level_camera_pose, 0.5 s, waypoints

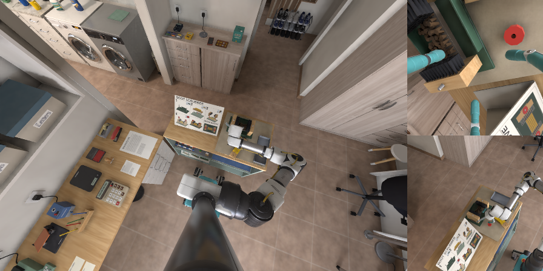R 243 1066 464, 14 90 41, -96 23 -17, 104, tips 0 -59 200, 51 29 199, -50 29 199. Base. Camera 1185, 0 93 36, 100 0 0
R561767366514590541404523483104t500500500i500500500m500500500 B500500500

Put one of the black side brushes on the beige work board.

R562757381524567570406500533104 B500501500
